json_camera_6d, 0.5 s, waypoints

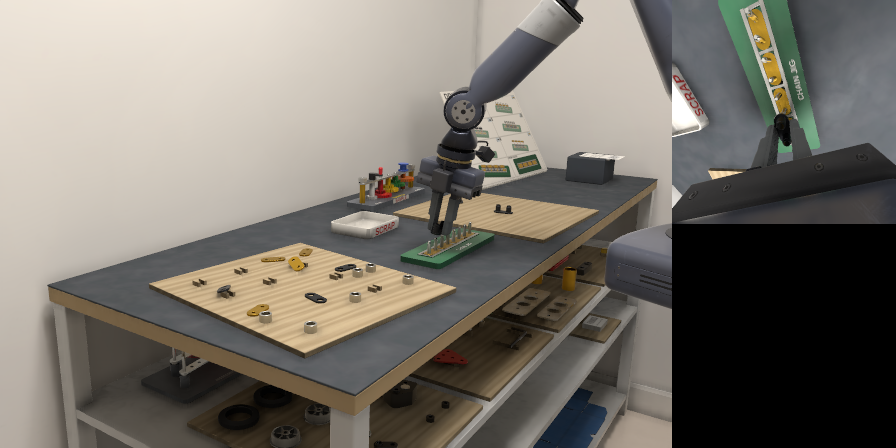R 195 3 1262, -14 93 35, 80 32 -51, 19. Base. Camera 381, 1 -97 -25
{"arm": {"position": [0.195, 0.003, 1.262], "rotation": [0.587, -0.204, 0.783, 0.796, 0.319, -0.514], "gripper": 0.019}, "base": [0.000, 0.000, 0.000]}

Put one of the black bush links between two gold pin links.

{"arm": {"position": [0.196, 0.009, 1.265], "rotation": [0.588, -0.204, 0.783, 0.796, 0.319, -0.514], "gripper": 0.000}, "base": [0.000, 0.000, 0.000]}
